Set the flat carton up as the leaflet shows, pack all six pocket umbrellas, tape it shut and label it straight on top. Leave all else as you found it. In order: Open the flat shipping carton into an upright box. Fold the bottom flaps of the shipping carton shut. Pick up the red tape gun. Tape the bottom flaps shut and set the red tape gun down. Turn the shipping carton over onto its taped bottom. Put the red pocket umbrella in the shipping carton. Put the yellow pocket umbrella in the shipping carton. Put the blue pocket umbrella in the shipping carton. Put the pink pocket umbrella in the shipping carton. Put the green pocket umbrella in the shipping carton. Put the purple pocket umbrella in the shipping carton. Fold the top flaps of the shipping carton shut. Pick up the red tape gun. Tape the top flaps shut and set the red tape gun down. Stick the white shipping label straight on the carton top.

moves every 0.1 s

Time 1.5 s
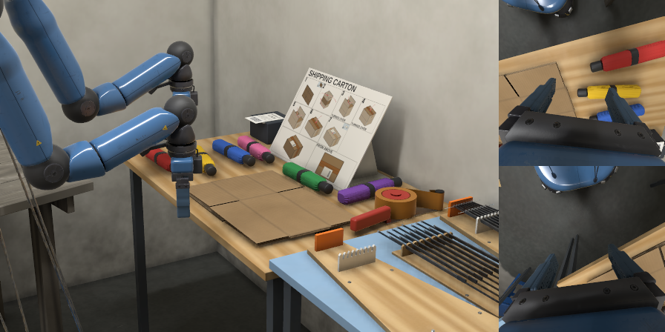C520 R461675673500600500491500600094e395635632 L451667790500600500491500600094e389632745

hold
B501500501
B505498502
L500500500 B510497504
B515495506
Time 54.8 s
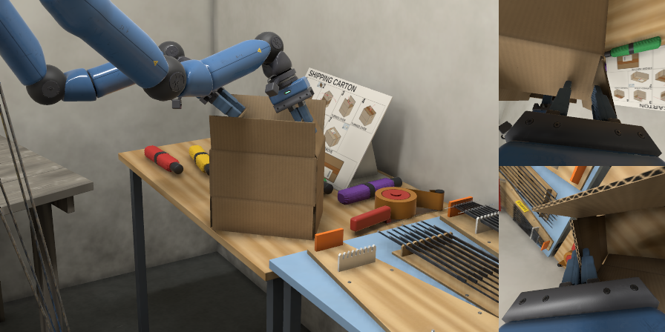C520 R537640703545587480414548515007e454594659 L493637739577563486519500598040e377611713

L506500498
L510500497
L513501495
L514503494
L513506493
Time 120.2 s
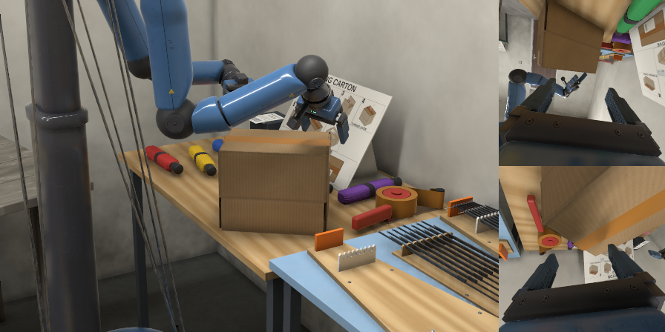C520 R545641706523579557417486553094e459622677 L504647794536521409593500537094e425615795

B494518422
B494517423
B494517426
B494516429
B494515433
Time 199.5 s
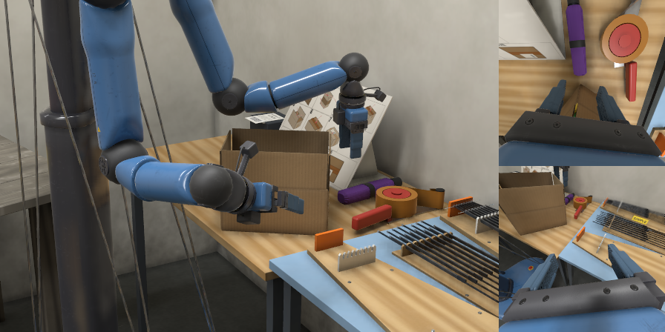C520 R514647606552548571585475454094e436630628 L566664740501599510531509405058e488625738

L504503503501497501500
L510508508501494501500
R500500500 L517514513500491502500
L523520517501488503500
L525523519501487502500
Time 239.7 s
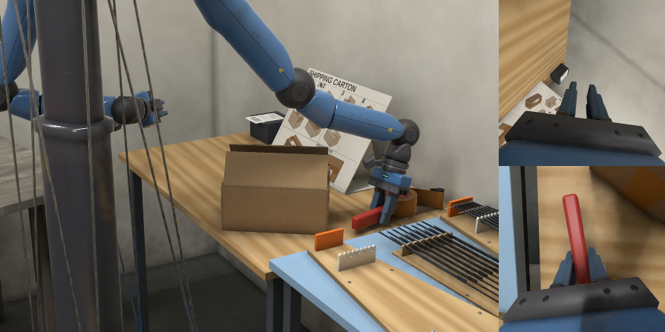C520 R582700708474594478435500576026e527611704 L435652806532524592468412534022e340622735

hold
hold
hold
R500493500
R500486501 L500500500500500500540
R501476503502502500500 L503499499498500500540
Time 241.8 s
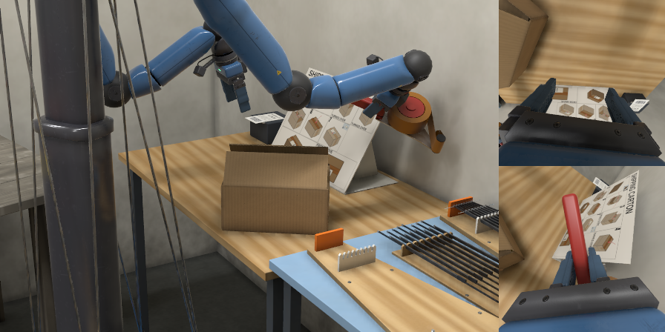C520 R581639762464566566547451574026e525612704 L492643781523596513461497592094e410624753

R498487506 L505497495
hold
L500500499
hold
hold
R500499500
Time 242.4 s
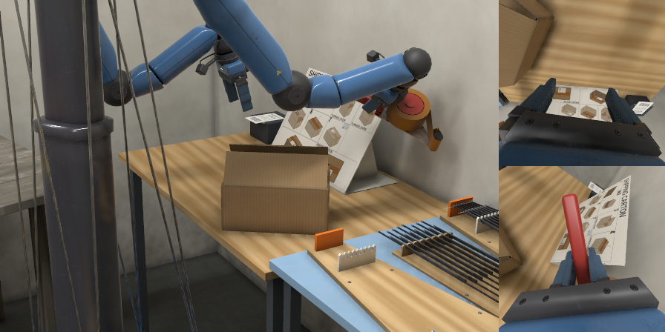C520 R580638763464564568549451572026e525613704 L493642780523597510461499592094e412623753

L498499500
R500499500500500498500
R500498499
hold
hold
hold
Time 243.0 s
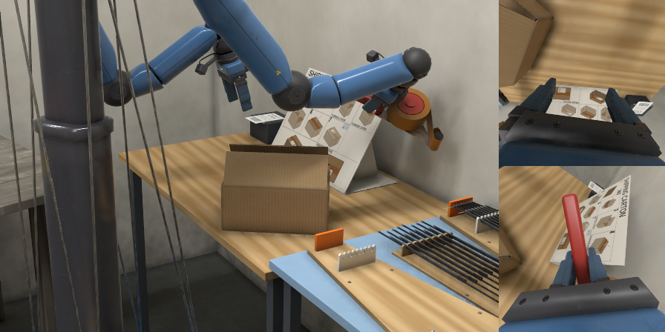C520 R580638763464564568548450572026e524613704 L493642780523597511461499592094e411623753

B499500497
B496502487
B492504472
R499498498 L498499498 B488506458
B485507448
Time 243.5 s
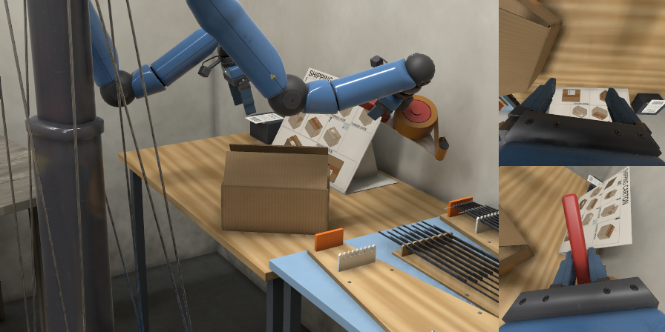C520 R583638744471564571555451567026e522613693 L497643769524597508470500596094e413623752

B482508439
B480509433
B480510430
B481510431
B482509434
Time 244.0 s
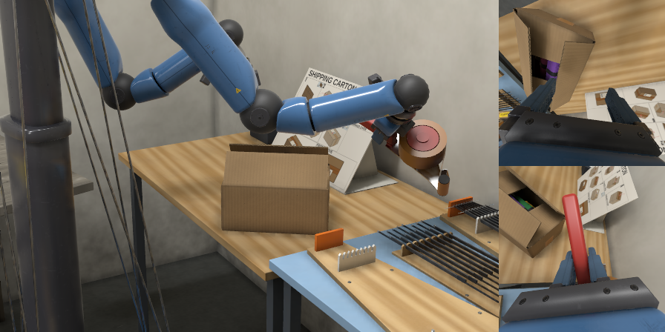C520 R577638692491564576571450550026e506613660 L502642739526597502496499600094e416623744

B483508440
B485507448
B488505459
B492503473
L500500501499500500500 B497501487
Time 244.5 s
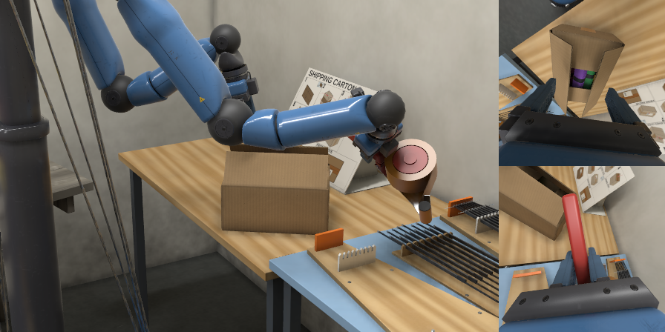C520 R568638661503564577578450538026e491613640 L500642720526597498512499599094e417623739

hold
hold
hold
hold
hold
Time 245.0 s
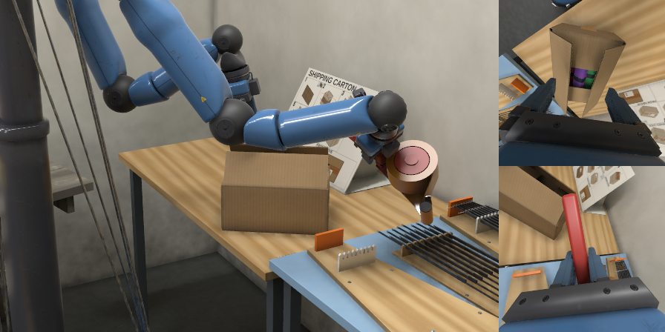C520 R569638662503564577578451538026e491613639 L501643721525597497512500599094e417623739

hold
hold
hold
R499494506503501501500
R498488512508502504500
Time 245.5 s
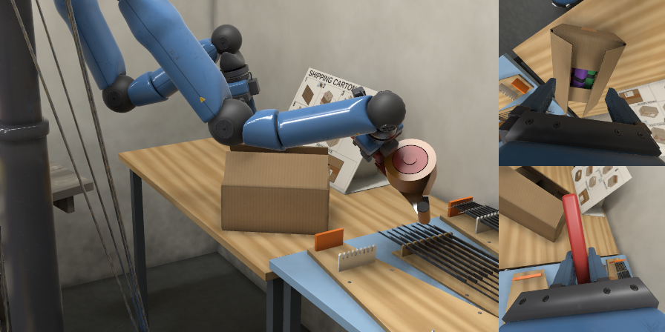C520 R568636664503561579580451535026e490613639 L501642720526597497512500599094e417623739

R497481520514504507500
R496474527519505509500 L499499499
R496470532523506511500 L500499499
R497468534525506513500
R498468533525505514500 L500500500500501500500
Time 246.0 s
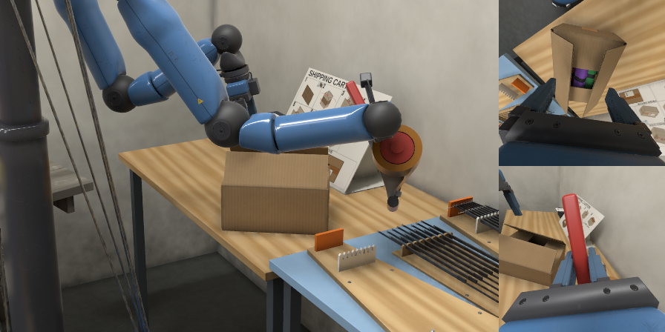C520 R566622680502524597592462508026e488614642 L501642720526597497513500599094e417623738

R499470532525505514500 L500500499
R500472530525505514500 L500500499
R500474528525504514500 L500500499
R500476525524504513500
R500480522522503512500 L500499499
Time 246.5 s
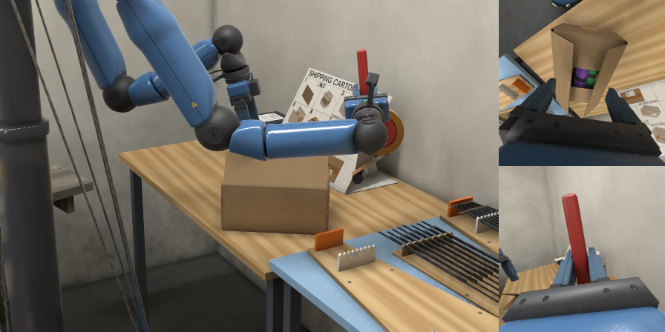C520 R567609695508482598599488490026e483619648 L501643719526597497513500599094e418623738

R501485516516502509500
R501490510510502505500
R500494505505501502500
R499498501
hold
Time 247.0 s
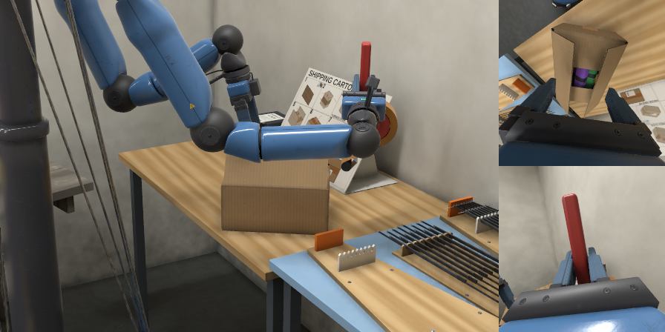C520 R567605700513466593599500486026e480620651 L502643719526597497513500599094e418623738

hold
hold
hold
R498498500
hold
R499498500
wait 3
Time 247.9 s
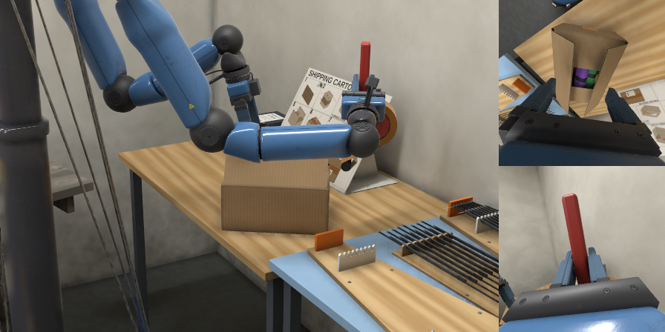C520 R567604700513466593599500486026e480621651 L502643719526597497513500599094e418623738

R499503504 L499508501
R499508508 L499517502500499500500
R499515514500499500500 L499527504
R500521520 L498534504500499500500
R500524522500499500500 L498534503
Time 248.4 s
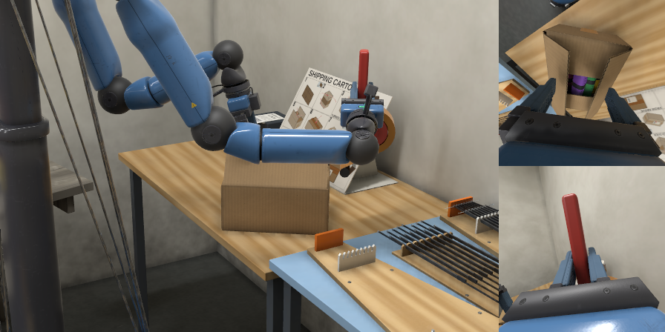C520 R567610704512466593599500487026e481620653 L501652720525597497512500599094e413625740

R500526523 L499531502500499499460
R500527522499499500500 L500526501500499499460
R499527521 L499524500500500500460
R497527517 L499522500
R495525512 L499519500500500501462
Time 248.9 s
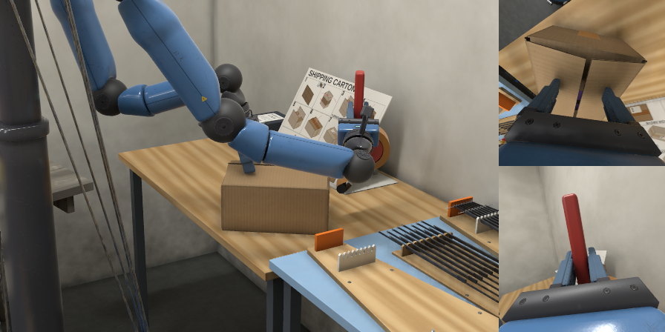C520 R566627717511466594599500489026e486617657 L501668721526596497511500599073e410626741

R492518507500499500500 L499514500
R489510503 L499510500
R488504501 L498507500
R489499501
R491494501
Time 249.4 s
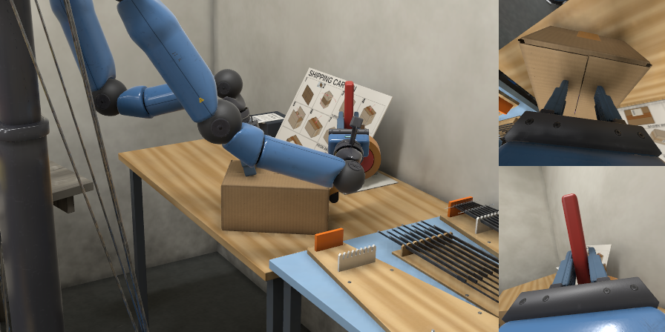C520 R561632719509466594599497489026e483619658 L501670721526596497511500599051e409626741

R493490501
R495486501
R497483501
R498482501501500504500
R498482501501500503500
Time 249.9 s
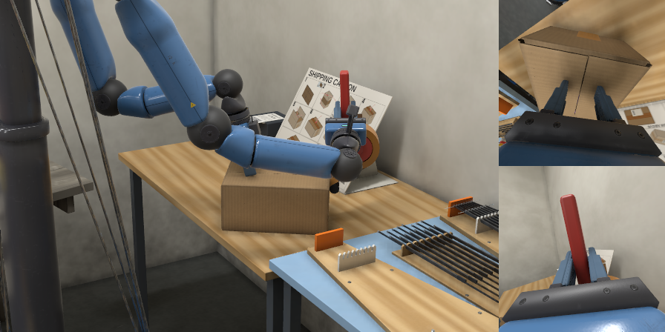C520 R559625719509467594599496489027e477622658 L501670721526597497511500599051e409626741

R496483501500500502500
R494485501500500501500
R491487501500500500500
R488489502500500498500
R486492502500499497500
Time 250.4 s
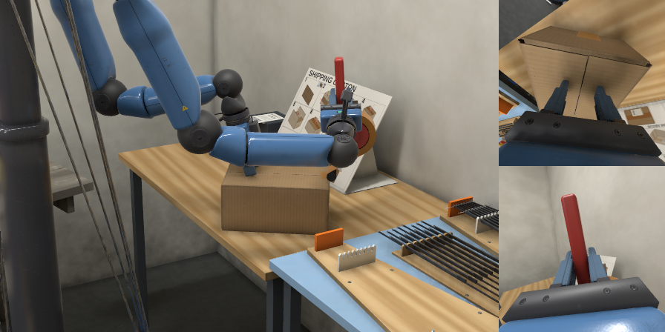C520 R555617720508467594599491489026e472624657 L501670721526596497511500599051e409626741

R485495502500499497500
R483498502500500496500
R482500502500500496500
R481501503500500496500
R480501503500500496500
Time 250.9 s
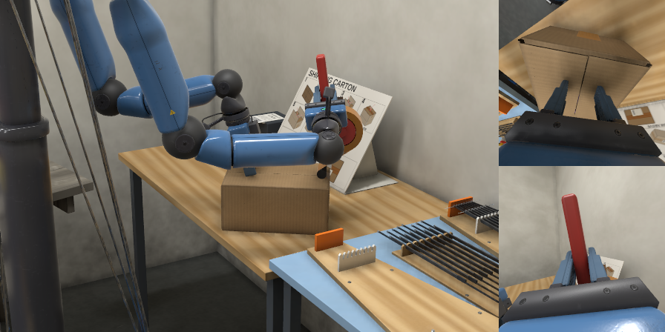C520 R545616721505467594598484489026e463627657 L501670721526596497511500599051e409626741

R479502502
R479502502500500499500
R482503503500500499500
R486503502 L499505500499500501460
R491503501500499500500 L500501501498500502460
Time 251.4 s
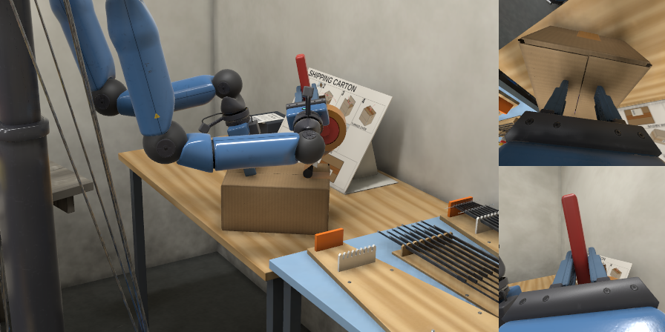C520 R535616722504467594597480489026e454629656 L501670721526596497511500599050e409626741

R496503501 L502496503496500503460
L508493508489501507500
L514492512483503510460
L518495516478504512500
L520498519475503514500
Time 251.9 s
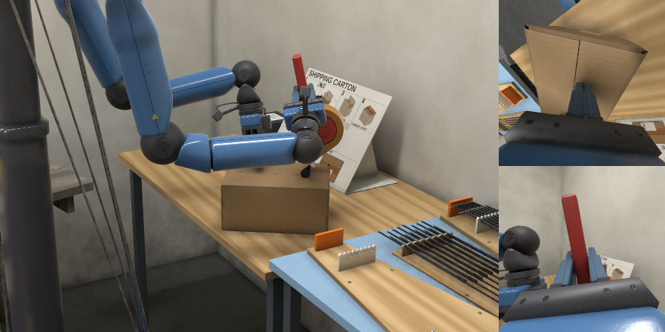C520 R533616722503467594597480490026e453629656 L506668725514596477513521597004e421622745

L519500518476503514500
L516502515480503511500
L510506510487502507500
L505510505494500503500
L501510501498500501500
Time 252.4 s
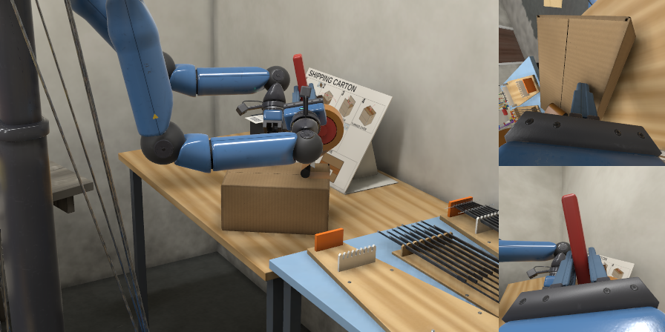C520 R534616723503467594597480490026e453629656 L514670733494582443509557581000e439611755

L500509500
hold
hold
hold
R498503501
